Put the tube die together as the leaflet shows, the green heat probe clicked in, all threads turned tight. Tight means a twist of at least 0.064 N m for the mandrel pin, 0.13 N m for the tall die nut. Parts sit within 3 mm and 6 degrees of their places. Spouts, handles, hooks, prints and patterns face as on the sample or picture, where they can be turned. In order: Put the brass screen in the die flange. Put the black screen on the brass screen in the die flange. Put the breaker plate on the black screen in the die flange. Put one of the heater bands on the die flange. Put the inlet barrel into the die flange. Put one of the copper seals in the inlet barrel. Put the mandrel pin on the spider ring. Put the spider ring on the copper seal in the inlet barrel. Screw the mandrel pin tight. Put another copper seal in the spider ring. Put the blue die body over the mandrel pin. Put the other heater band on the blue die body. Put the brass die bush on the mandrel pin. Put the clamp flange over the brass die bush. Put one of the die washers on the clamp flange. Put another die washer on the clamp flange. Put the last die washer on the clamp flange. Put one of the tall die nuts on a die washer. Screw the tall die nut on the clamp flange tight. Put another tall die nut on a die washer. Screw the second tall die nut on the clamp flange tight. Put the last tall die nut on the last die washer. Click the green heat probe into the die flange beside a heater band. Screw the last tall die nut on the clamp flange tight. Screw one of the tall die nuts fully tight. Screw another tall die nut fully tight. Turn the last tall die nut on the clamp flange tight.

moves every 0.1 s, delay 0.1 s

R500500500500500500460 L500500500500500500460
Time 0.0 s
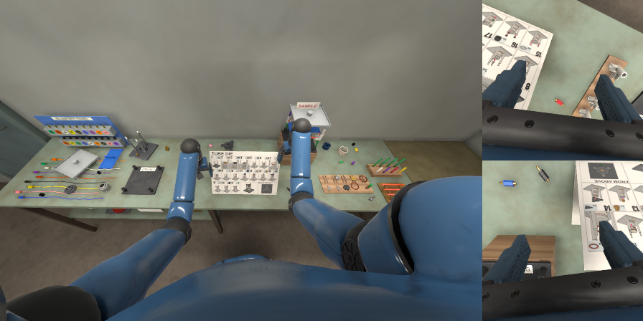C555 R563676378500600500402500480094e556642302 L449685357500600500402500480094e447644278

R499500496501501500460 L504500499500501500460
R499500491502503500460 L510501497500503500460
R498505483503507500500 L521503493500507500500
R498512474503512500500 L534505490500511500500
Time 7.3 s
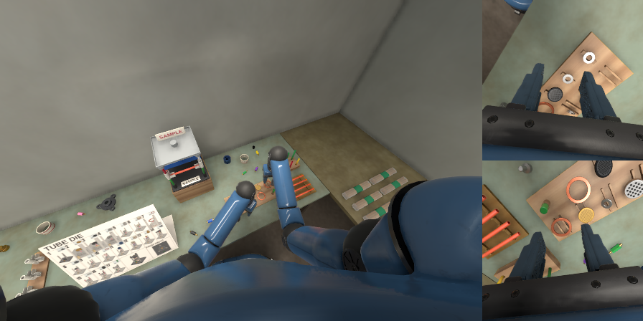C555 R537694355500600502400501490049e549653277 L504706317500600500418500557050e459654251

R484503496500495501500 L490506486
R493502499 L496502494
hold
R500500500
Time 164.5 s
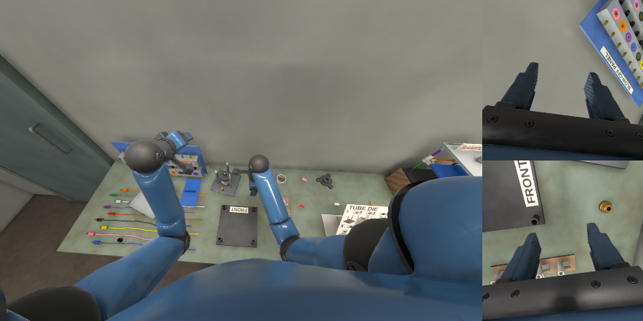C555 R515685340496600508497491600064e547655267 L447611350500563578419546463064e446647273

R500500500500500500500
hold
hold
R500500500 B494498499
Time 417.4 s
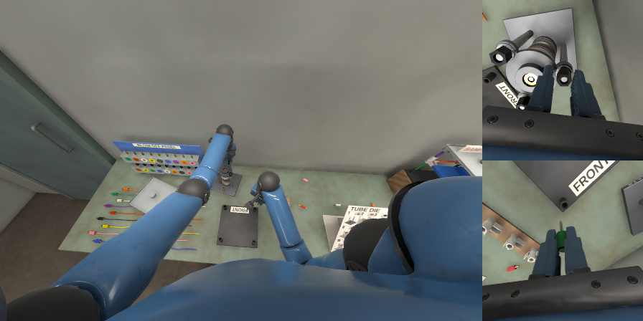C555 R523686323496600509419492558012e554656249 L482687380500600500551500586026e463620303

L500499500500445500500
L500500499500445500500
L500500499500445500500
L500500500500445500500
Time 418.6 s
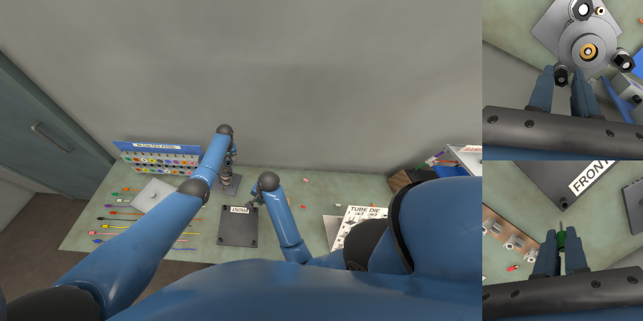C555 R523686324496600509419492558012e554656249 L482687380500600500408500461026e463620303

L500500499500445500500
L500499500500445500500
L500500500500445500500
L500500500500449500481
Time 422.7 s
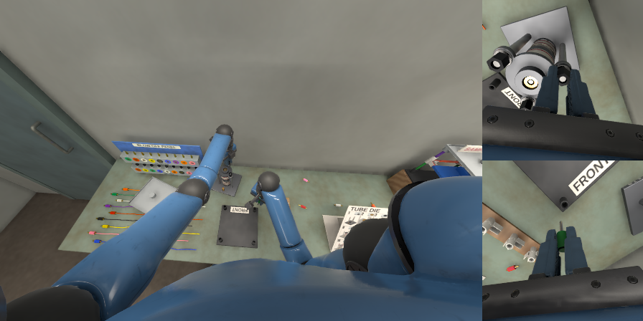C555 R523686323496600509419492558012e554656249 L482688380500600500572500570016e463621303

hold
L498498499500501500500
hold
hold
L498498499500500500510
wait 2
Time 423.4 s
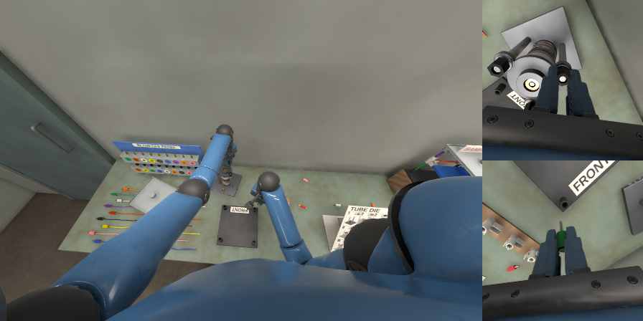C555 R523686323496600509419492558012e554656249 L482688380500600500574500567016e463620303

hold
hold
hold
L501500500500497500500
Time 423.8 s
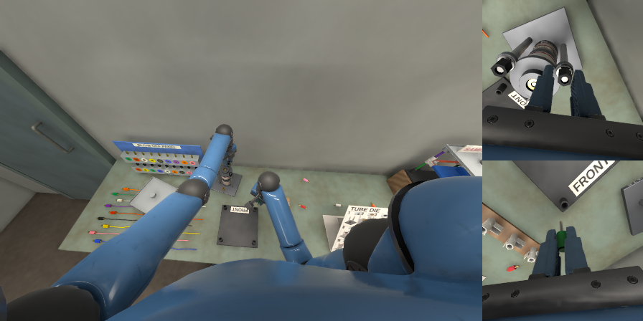C555 R523686324496600509419492558012e554656250 L482687381500600500574500567026e463621303

L501500500500477500500
L500500500500456500500
L500500499500447500500
L500500499500445500500
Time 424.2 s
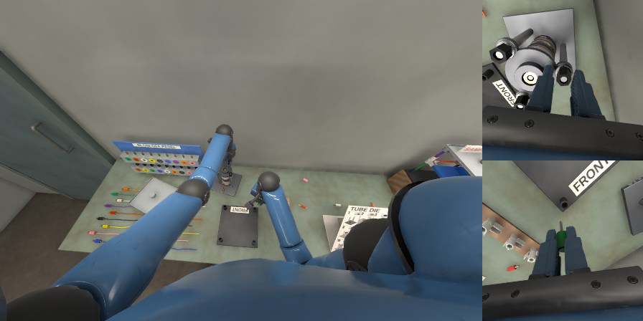C555 R523686323496600509419492558012e554656249 L482687380500600500548500588026e463621303

L500499500500445500500
L500499500500445500500
L500500500500445500500
L500500500499445500500
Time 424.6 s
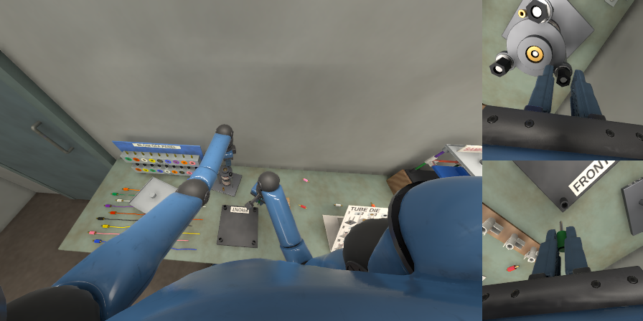C555 R523686324496600509419492558012e554656250 L482687380500600500467500594026e463621303

L500499500500445500500
L500499500500449500481
L500500499500469500500
L500500500500489500500
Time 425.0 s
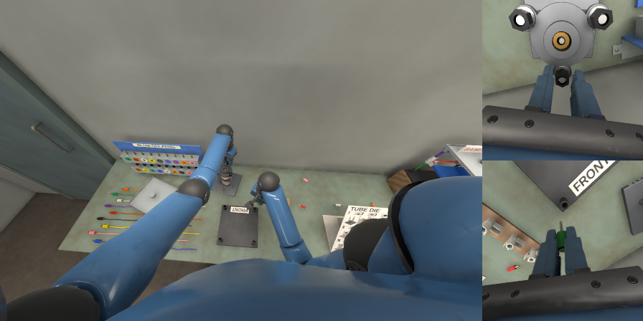C555 R523686323496600509419492558012e554656249 L482687380500600500409500540026e463620303

hold
L500499500
hold
hold
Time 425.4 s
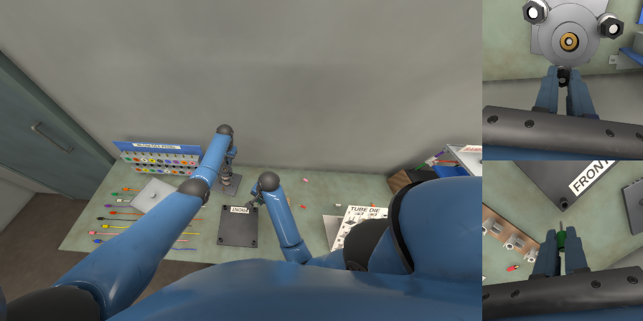C555 R523686323496600509419492558012e554656249 L482687380500600500405500531017e463620303

hold
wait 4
L499498500500519500500
L499498500500539500500
L500498500500545500500
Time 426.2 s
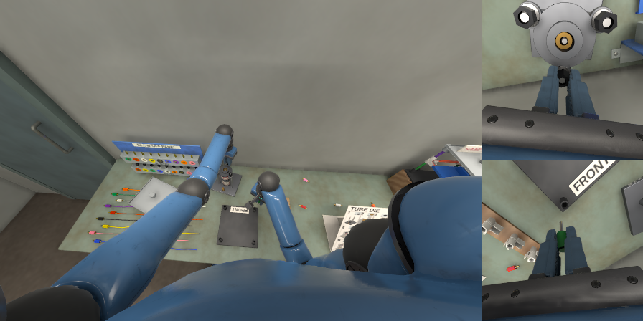C555 R523686323496600509419492558012e554656249 L482687380500600500413500550016e463620303

L500498500500542500500
L500498500500527500500
hold
hold
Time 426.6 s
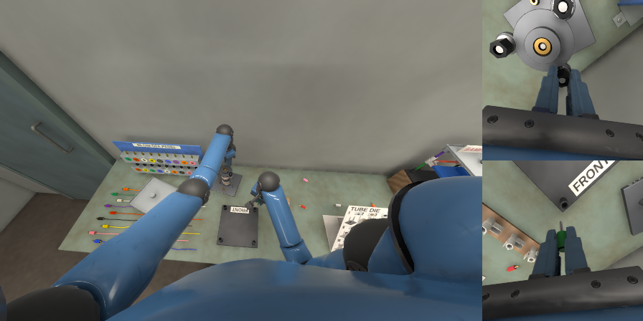C555 R523686323496600509419492558012e554656249 L482687380500600500448500585016e463620303

L500498499500500500500
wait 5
L501497498
hold
hold
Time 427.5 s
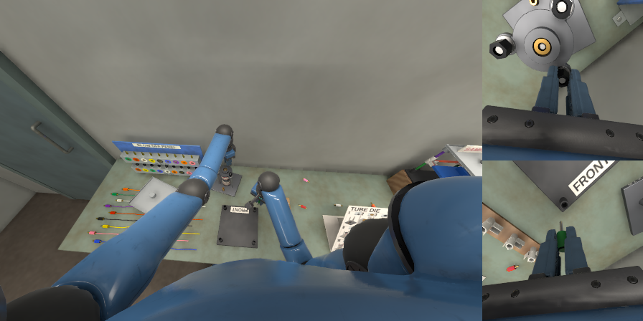C555 R523686323496600509419492558012e554656249 L482687380500600500448500585016e463621303

hold
L501497498500519500500
L501497498500539500500
L501497498500546500500
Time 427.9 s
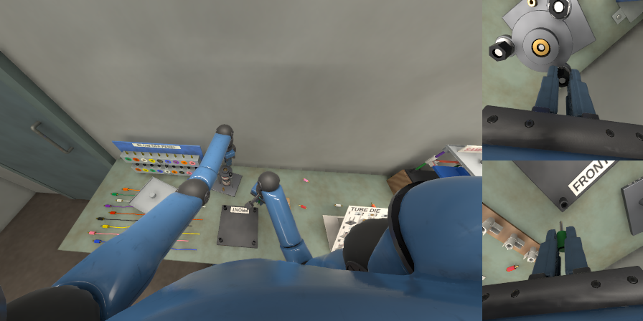C555 R523686323496600508419492558012e554656249 L482687380500600500458500591016e463621302

L501497498500543500500
L501497498500527500500
L501497497500510500500
hold
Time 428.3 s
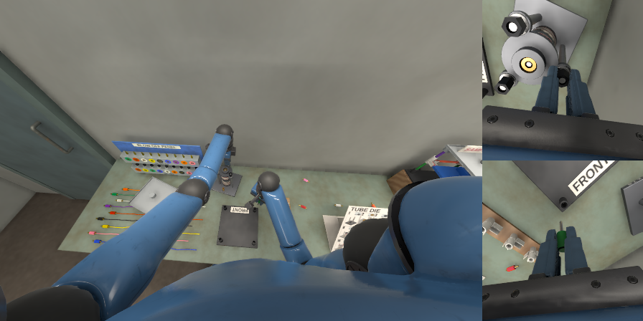C555 R523687323496600508419492558012e554656249 L482687380500600500513500599016e463621302

hold
L501497497500520500500
L501497497500539500500
L501497497500546500500
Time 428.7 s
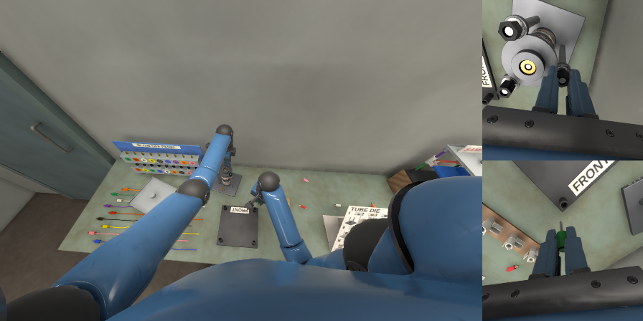C555 R523687323496600508419492558012e554656249 L482687380500600500526500597016e463621302

L501497497500543500500
L501497496500527500500
L501497496500510500500
hold
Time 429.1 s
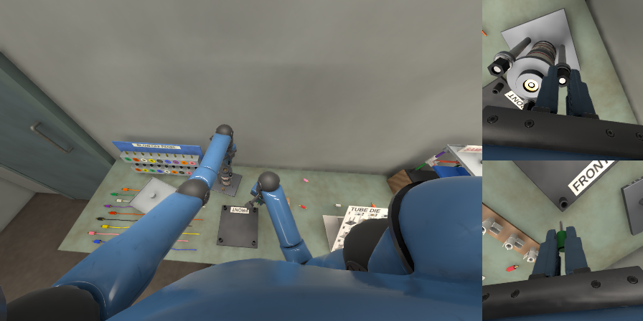C555 R523687323496600508419492558012e554656249 L482687380500600501574500568016e463621302

L501497496499501500500
hold
hold
L500497496499500500510
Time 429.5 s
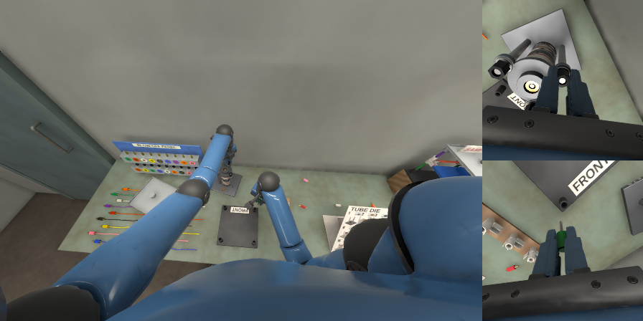C555 R523687323496600508419492558012e554656249 L482687380500600501575500566016e463621302

hold
hold
hold
L500500498500496500500
L500500500500477500500
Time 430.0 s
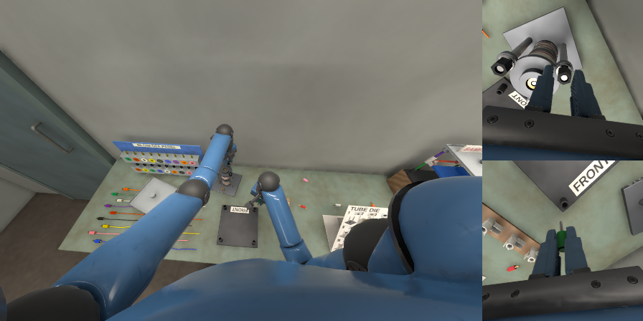C555 R523686324496600509419492558012e554656250 L482687380500600500575500566026e463621303

L500500501500456500500
L500500501500447500500
L500500500500445500500
L500499499500445500500
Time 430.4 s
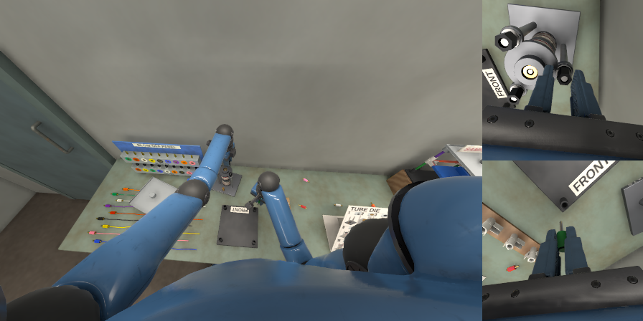C555 R523687323496600509419492558012e554656249 L482687380500600500529500596026e463621302

L500499499500445500500
L500500500500445500500
L500500500500445500500
L500500500500445500500
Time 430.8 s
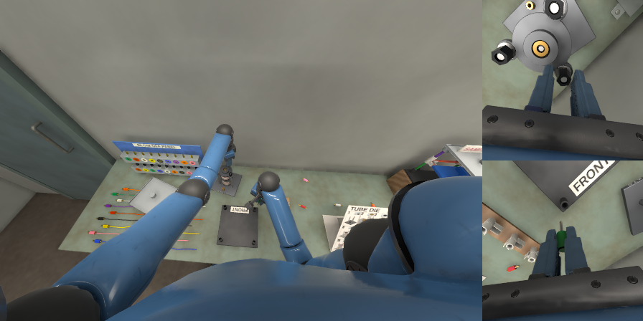C555 R523686324496600509419492558012e554656250 L482687380500600500449500586026e463621303

L500500499500449500481
L500499499500468499500
L500500499500489499500
L500500500
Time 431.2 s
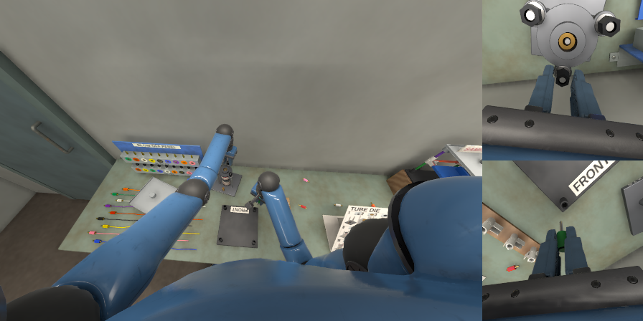C555 R523686323496600509419492558012e554656249 L482687380500600500406500533020e463621303

hold
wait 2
L500500500500500500500
L500501501
L500502501
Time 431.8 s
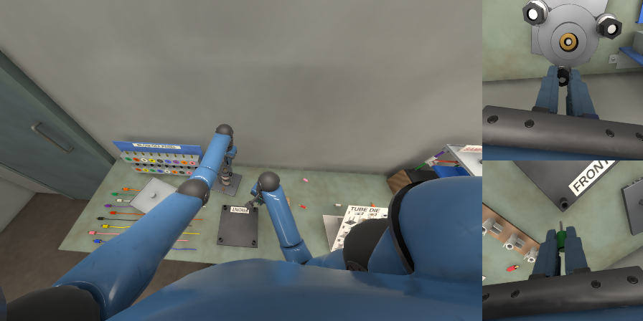C555 R523686324496600509419492558012e554656250 L482687380500600500405500532016e463621303

hold
hold
L500502501500519500500
L500502501500539500500
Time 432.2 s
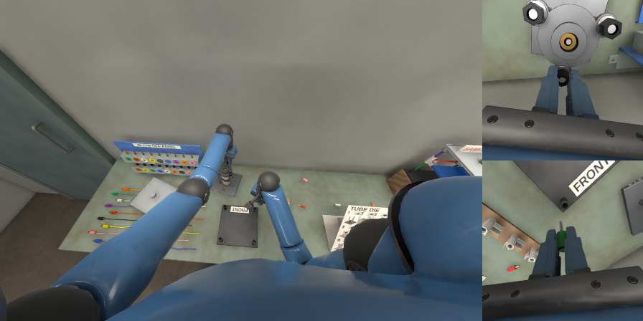C555 R523686324496600509419492558012e554656250 L482687381500600500405500532016e463620304

L501502501500546500500
L501502501500543500500
L501502500500527500500
L502502500500510500500
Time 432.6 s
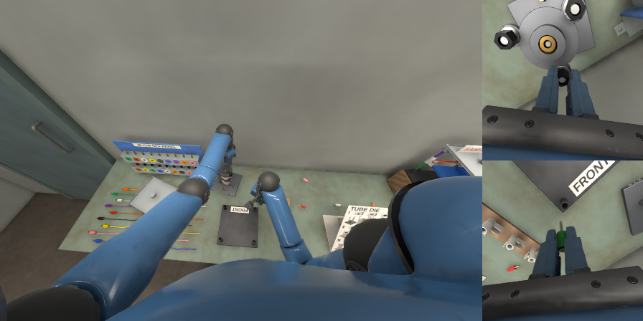C555 R523686324496600509419492558012e554656250 L482687381500600500441500581016e464620304

hold
hold
L502502500500520500500
L502502500500539500500
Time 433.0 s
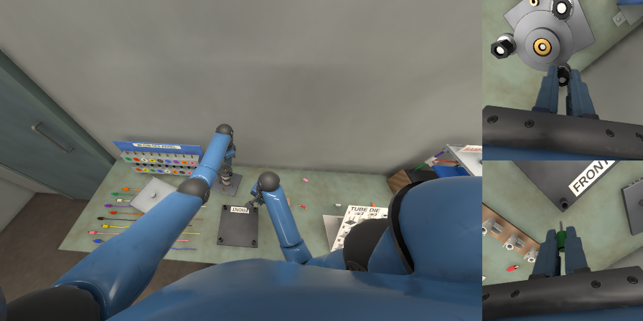C555 R523686324496600509419492558012e554656250 L482687381500600500448500585016e464620304

L502502500500546500500
L502502499500544500500
L502502499500528500500
hold
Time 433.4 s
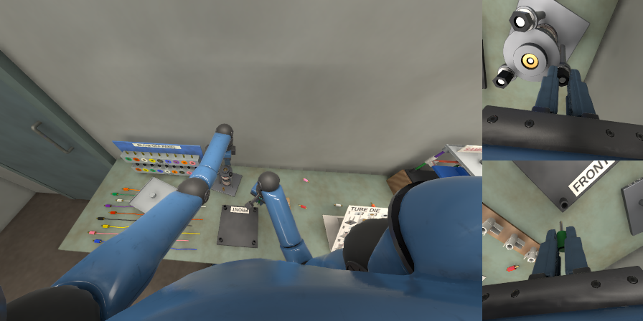C555 R523686324496600509419492558012e554656249 L482687381500600500507500600016e464620303

hold
hold
L502502498500520500500
L502502498500539500500
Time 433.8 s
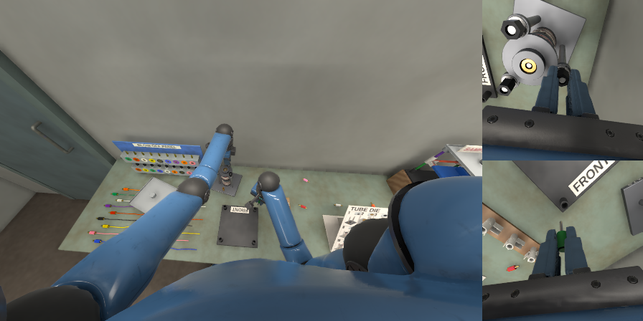C555 R523686324496600509419492558012e554656250 L482687381500600500515500599016e464620304

L502502498500546500500
L502501497499544500500
L502501497499528500500
hold
